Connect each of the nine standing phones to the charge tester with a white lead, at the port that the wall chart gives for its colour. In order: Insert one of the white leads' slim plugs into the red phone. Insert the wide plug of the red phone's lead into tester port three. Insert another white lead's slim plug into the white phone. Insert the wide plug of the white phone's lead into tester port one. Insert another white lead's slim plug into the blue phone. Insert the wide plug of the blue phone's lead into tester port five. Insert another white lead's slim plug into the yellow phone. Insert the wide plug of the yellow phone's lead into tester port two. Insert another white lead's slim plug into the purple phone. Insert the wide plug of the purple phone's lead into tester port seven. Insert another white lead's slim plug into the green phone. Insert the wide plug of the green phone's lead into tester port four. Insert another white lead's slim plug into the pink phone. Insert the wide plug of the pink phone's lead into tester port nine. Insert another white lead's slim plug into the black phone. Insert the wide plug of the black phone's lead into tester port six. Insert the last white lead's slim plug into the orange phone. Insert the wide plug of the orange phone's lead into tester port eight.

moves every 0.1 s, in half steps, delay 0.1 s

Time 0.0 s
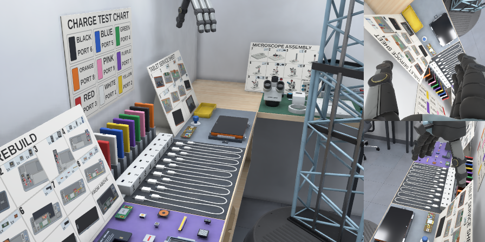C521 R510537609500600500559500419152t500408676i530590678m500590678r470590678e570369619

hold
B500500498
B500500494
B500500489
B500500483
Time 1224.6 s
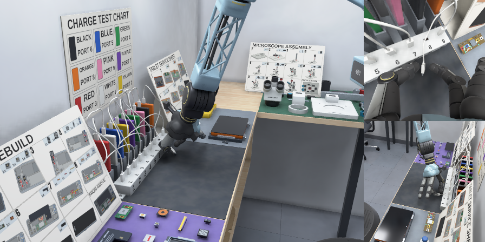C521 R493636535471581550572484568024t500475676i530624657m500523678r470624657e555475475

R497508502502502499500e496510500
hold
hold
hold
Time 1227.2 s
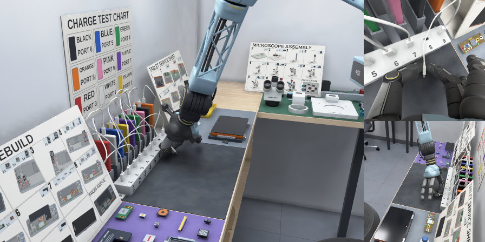C521 R492637535472581552573482566003t500486675i530606671m500512677r470607670e554477474

Rr500492504
hold
Ri500495502
R498498501r500496501
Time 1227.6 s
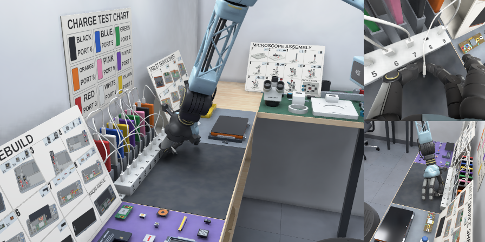C521 R492637535472581552573482566003t500486675i530599674m500512677r470598675e554477474

hold
hold
hold
R500496496
R498494488500498500500
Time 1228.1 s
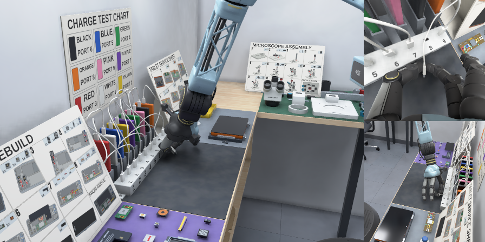C521 R492637535472581552573482566003t500486675i530595676m500512677r470594676e554477474

R494494478500496500500
R493498472500494500500
R491500468500492500500
R493500467500492500500
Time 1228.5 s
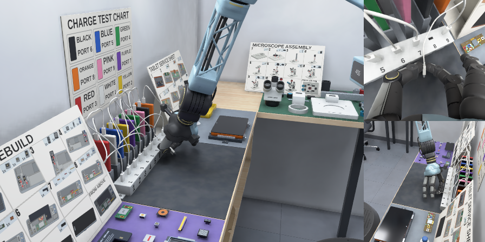C521 R491636531471581551571482568003t500486675i530595676m500512677r470594676e555476472

R491498468500492500500
R492500470500494500500
R493504476500496500500
R496508484
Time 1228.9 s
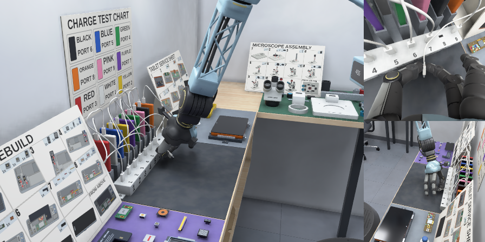C521 R489636524468581549567482572003t500486675i530595676m500512677r470594676e556476469

R498504492
hold
hold
hold
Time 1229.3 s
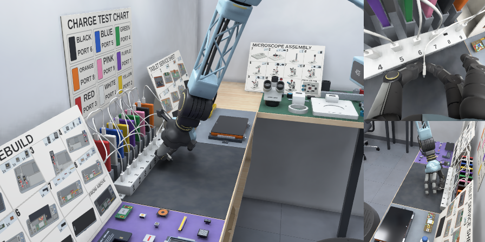C521 R488637522468581549566482573003t500486675i530595676m500512677r470594676e556477468

Rt500504499m500494498
Rt500499500m500499500
Rm500501500
hold
Rt500499499m500501499
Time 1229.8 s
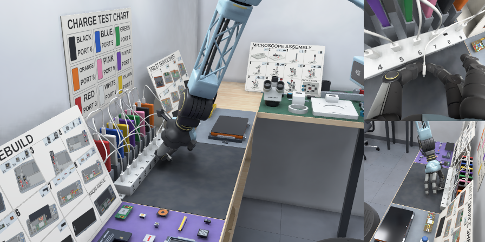C521 R488637522468581549566482573006t500484676i530595676m500513678r470594676e556477468

Rt500499500i500502499m500501500r500502499
Rt500495500i500504498m500505500r500504498
Rt500491500i500515492m500509500r500514493
Ri500520488m500508500r500522488
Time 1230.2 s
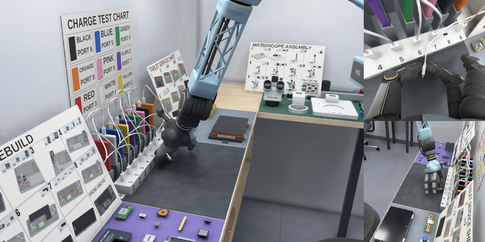C521 R488637522468581549566482573011t500482675i530598675m500516678r470596675e556477468

Ri500519488r500520488
Ri500515489r500515490
Ri500510492r500509492
Rr500506494
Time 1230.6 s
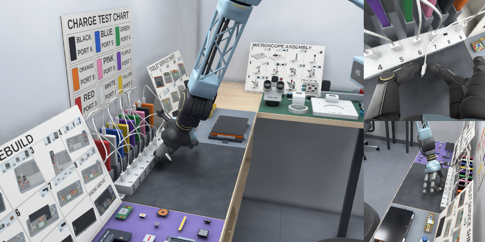C521 R488637522468581549566482573024t500475675i530619661m500523678r470619662e556477468

Ri500504497r500504496
hold
hold
hold
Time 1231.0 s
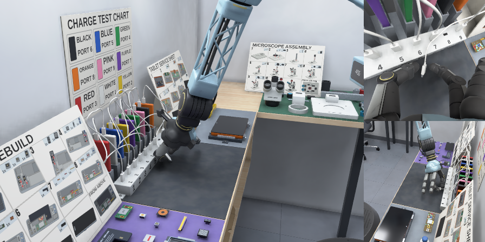C521 R488637522468581549566482573025t500475675i530625657m500523678r470624657e556477468

Rt500500501
R500498500497498502500
R502494499493494504500
R507490496489492504500
R507490496487492505500
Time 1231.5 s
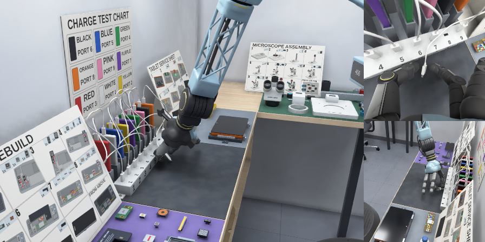C521 R488637522466582547565485574025t500475676i530625657m500523678r470624657e556476467

R508490498487492505500e498462570
R506488499485490506500e499460595
R505486493483490507500e501460603
R502490496e502476572
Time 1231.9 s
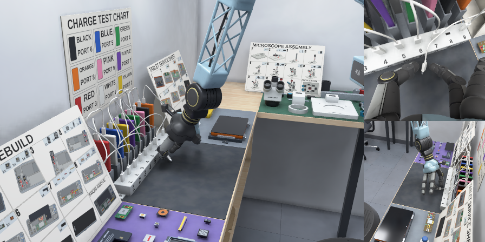C521 R490634521460584536561495579025t500475676i530625657m500523678r470624657e557469479

Re501490534
R499500498498498501500e500498512
Re500500504
hold
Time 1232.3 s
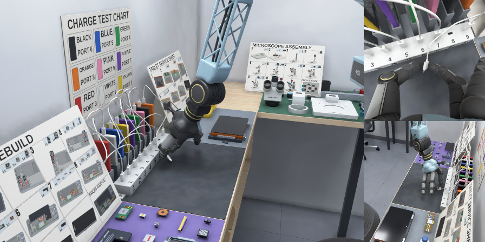C521 R490633520457585531558499581025t500475676i530625657m500523678r470624657e557466488

hold
hold
R500496504493504495500
R500494509485506490500
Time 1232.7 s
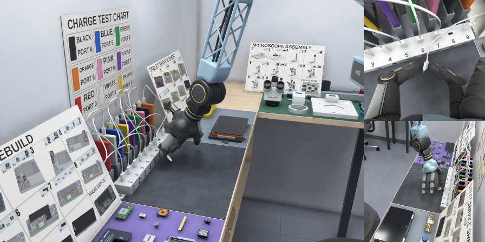C521 R490633520457585531558500581025t500475676i530625657m500523678r470624657e557466488

R500492509483506487500
R500492509483508487500
R499492507481508488500
R499492507481506488500
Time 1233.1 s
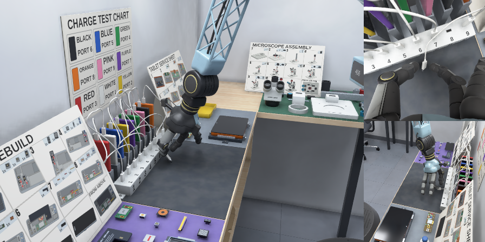C521 R490632521466591523562504578025t500475676i530625657m500523678r470624657e558464488

R501494511481506488500
R501494506483506487500
R501494506
hold
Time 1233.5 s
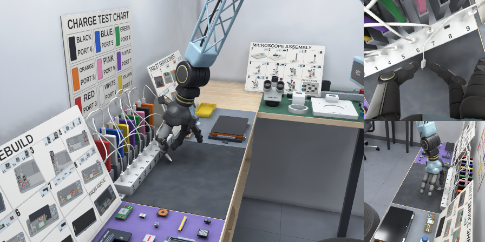C521 R491631523475596512567508574025t500475676i530625657m500523678r470624657e558464486

hold
hold
hold
R500500500
Rt500499500m500498501r500489509
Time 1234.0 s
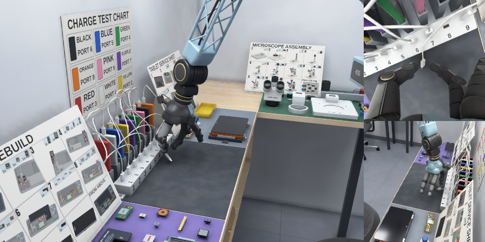C521 R491630523476597511567508574025t500475676i530625657m500523678r470624657e558464485

Rr500487510
Rm500498500r500486510
Rr500486509
Rr500485509
